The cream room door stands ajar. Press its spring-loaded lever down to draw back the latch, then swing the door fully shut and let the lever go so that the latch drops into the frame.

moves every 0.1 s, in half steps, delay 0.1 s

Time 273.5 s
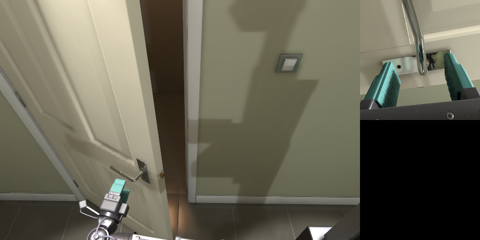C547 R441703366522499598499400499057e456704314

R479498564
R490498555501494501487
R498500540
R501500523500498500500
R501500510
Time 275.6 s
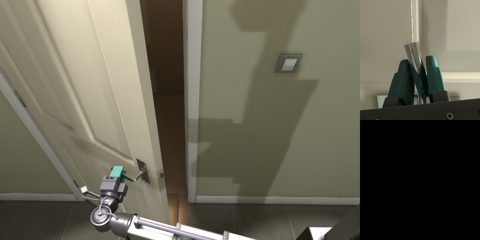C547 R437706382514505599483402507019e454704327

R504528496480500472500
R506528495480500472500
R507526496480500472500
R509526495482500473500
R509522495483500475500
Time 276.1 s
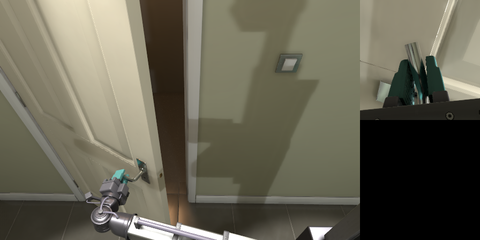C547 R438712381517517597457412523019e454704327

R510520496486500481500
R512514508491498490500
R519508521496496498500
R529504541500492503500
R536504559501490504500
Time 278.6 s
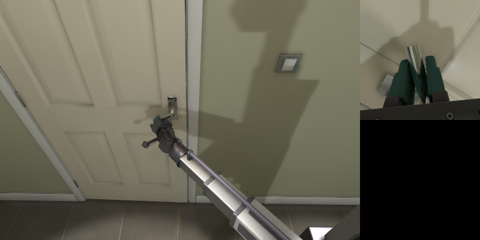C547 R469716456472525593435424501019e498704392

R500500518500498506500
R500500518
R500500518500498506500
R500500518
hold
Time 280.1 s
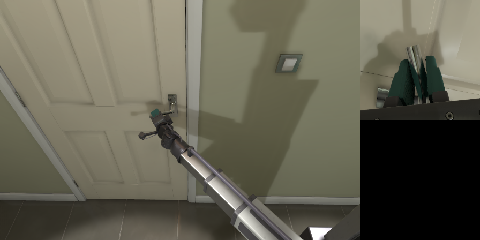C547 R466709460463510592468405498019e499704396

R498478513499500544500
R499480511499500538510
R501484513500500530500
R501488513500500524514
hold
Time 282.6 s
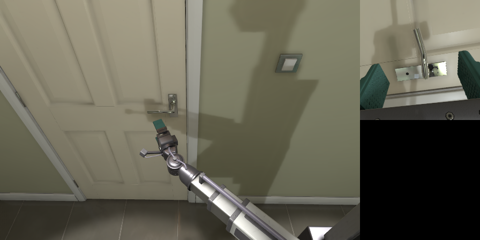C547 R471703430461498592499400498094e508704367

hold
hold
hold
hold
hold
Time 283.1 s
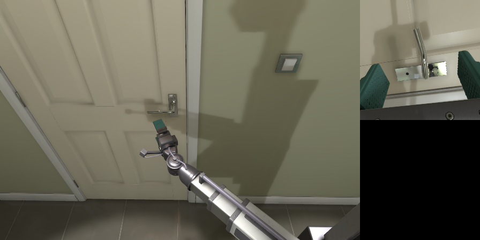C547 R471703430461498592499400498094e508704367

done
